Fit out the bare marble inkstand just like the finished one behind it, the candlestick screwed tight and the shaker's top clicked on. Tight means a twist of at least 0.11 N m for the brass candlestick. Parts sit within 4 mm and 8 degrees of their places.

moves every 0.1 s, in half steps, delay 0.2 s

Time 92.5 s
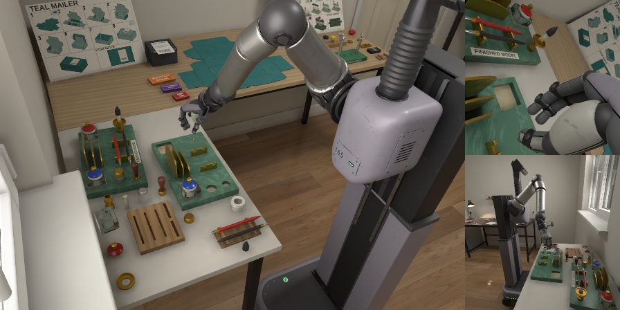C540 R475676480495600503416494555015t513525604i520553605m505553606r492534555e528573437

R434526414497456499500
R434526416497456499500
R436526415499456498500
R436524415499456498500
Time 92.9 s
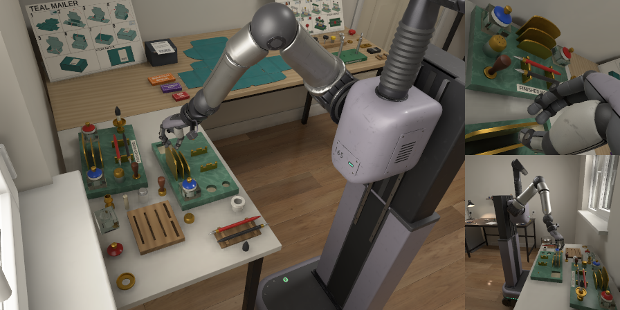C540 R462681463496600501404496526015t513525604i520553605m505553606r492534555e523577439

R436524415499456498500
R434526416499456498500t500492500i500508500m500508500
R434526416499456498500t500483500i500517500m500517500
R436526413499456498500t500477500i500522500m500523500
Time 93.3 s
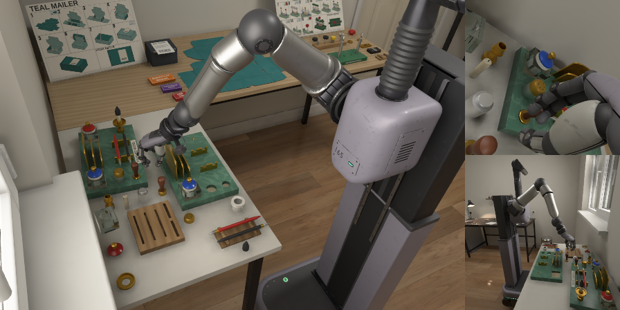C540 R450686447498600500400498499018t513524604i520555605m505555606r492534555e517582444

R436526413499456498500
R436526413499456498500
R436524413499456498500i500503500
R441520424500460500500
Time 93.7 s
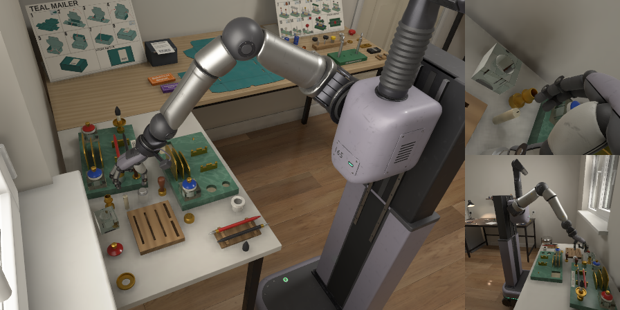C540 R439691434500600500403500475060t513503605i520576606m505576606r492534555e508593454

R450514440498468501500
R467510460498478501500
hold
hold
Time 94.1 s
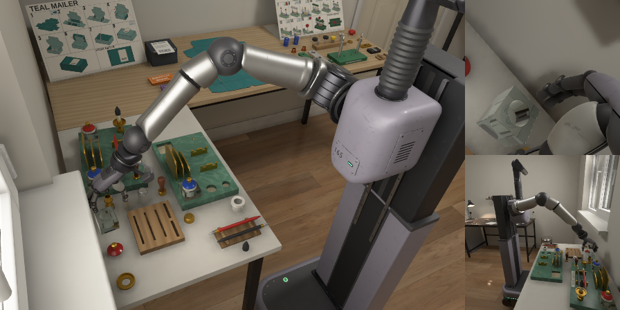C540 R428695420501600500412501452064t513501604i520578606m505578606r492534555e502610462

R501498497
hold
hold
hold
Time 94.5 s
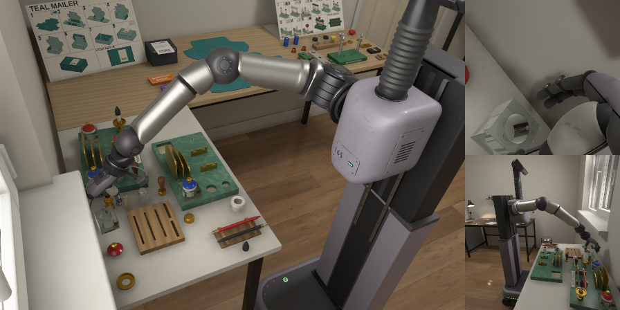C540 R427695420500600500413500450064t513501604i520578606m505578606r492534555e501612463

R504518499
R504536499t500505500i500497500m500496500
R501546497i500496500m500495500
R501542497t500505500i500496500m500495500
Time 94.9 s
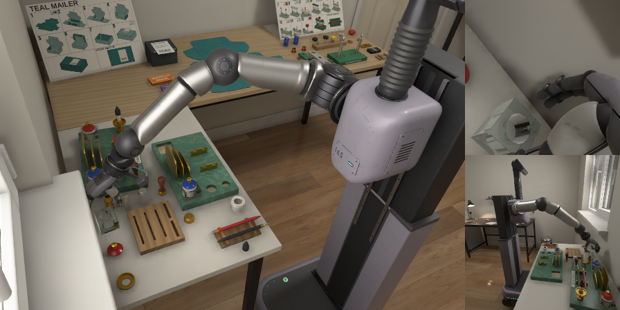C540 R427698420500600500413500450062t513502604i520577606m505577606r492534555e501614462

R502526499t500505500i500496500m500495500
Rt500505500i500496500m500495500
Rt500504500i500496500m500495500
Rt500499500i500496500m500495500
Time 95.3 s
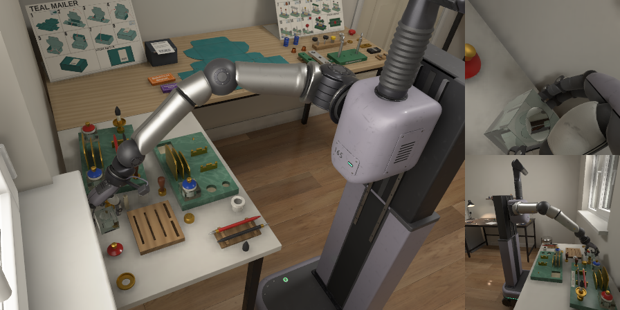C540 R427704419500600500413500450050t513508604i520571606m505570606r492534555e500618461

Ri500496500m500499500
Ri500496500
Ri500495500
R504494499t500505500i500498500m500497499
R502478499t500514499i500495499m500493498r500500498
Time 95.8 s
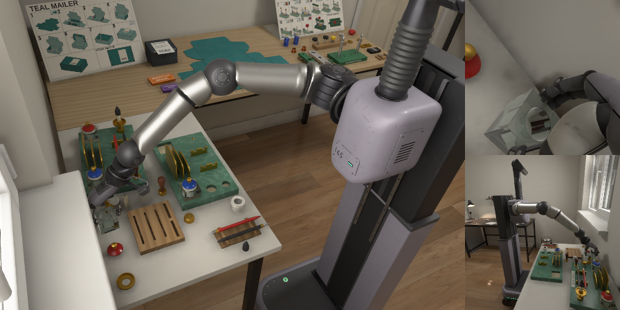C540 R427704419500600500413500450049t513506604i520567606m505568606r492534555e500618461

R502456499t501521498i499492499m500490498
R504420505t501521497i499491498m500490498r500500497e506442521
R509396516t501521497i499489499m500489498e511422530
R518400545500502500500i499489498r500500498e520414552
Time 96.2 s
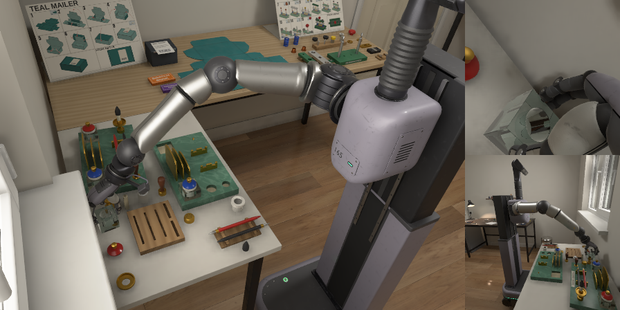C540 R427700419500600500413500450045t513509605i520567605m505567605r492534554e501613463

R530420577r500500498e526420571
R538444603502504499500r500500498e533432586
R543456612
R546462616t502522496r500500498
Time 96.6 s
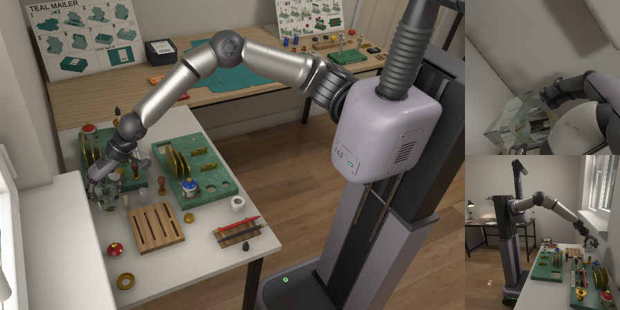C540 R431683431500600500413500451044t513509605i520566605m505566605r492534551e505598474

R546462616500502500500
R546462616
R544464616500502500500r500501498
R544464616500502500500
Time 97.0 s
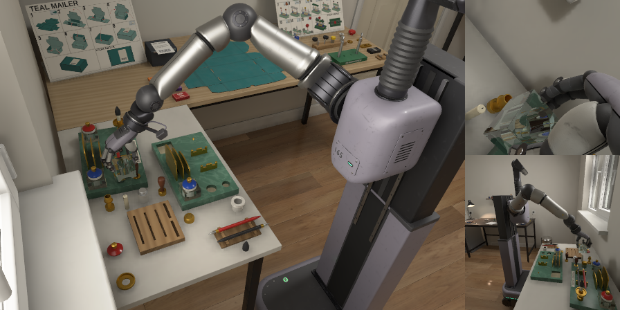C540 R438677450500600500412500453044t513509604i520566605m505566605r492534549e514591492

R544464614502504499500
R539468601
R535472587t501521497r500501499
R532476578e547484530
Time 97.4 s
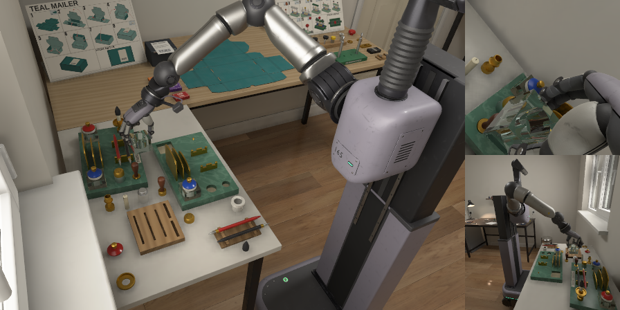C540 R446671471500600500411500454044t513509604i520566605m505566605r492535547e527590509

R531482574499500498500e531452492
R529484573e519438467
R525488574501504502500e512446463
R521520567e502482485
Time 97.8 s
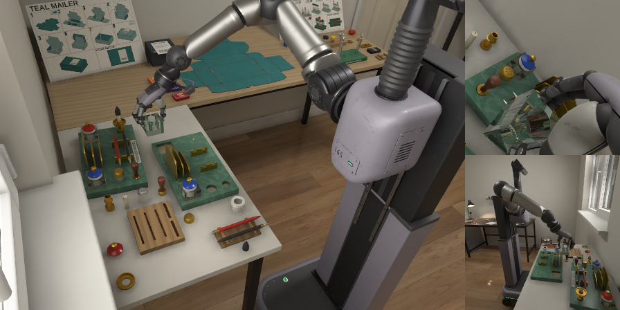C540 R453668486501600499411501454045t513509604i520566605m505566605r492536546e534585510

R517562555503504501500
R513600536
R507616517
R503602503500502500500
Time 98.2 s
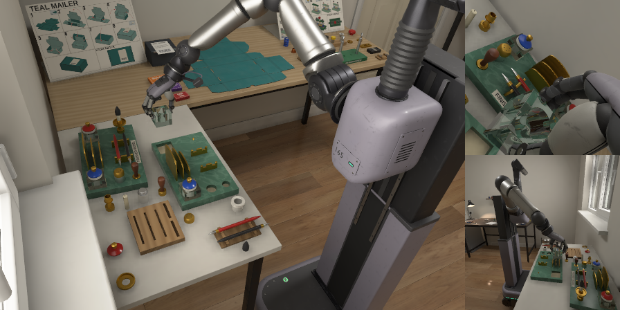C540 R455674496500600500410500456045t513509604i520566605m505566605r492536546e533586511

R501578497
R503546497
hold
hold
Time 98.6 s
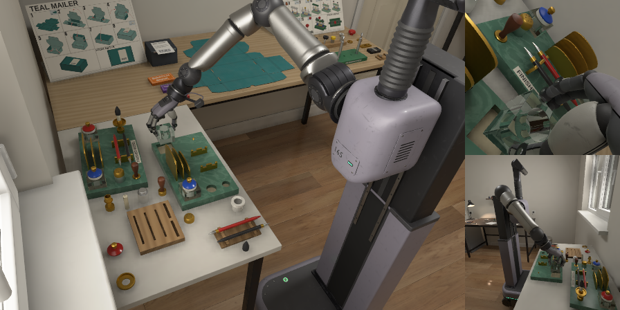C540 R456692498500600500410500457045t513509605i520566605m505566605r492536546e529597515

hold
hold
hold
R499510496
R499520496
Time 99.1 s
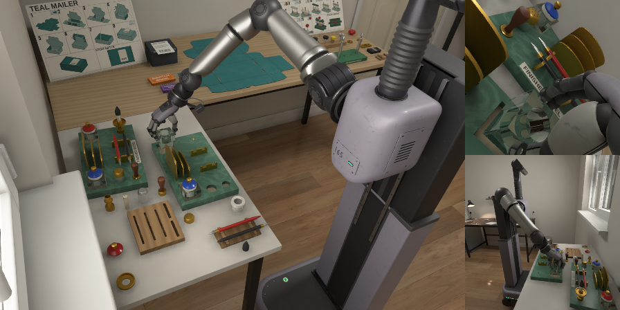C540 R456694498500600500410500457045t513509604i520566605m505566605r492536546e529598515

R499524496
R501516497
R501512497
R501510497
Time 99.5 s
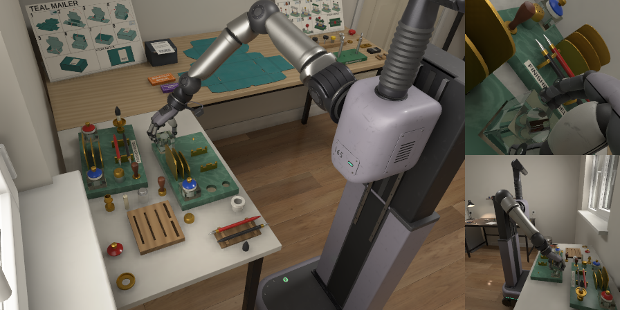C540 R456698497500600500410500457045t513509604i520566605m505566605r492536546e528601515

R501514497
R502516499
R502510499
hold
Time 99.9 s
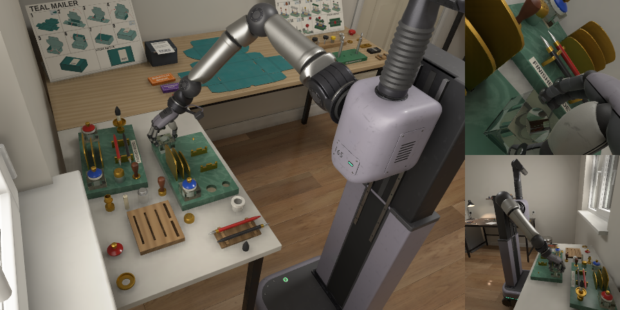C540 R456701497500600500410500457045t513509605i520566605m505566605r492536546e527603516

hold
hold
hold
R501500497
hold
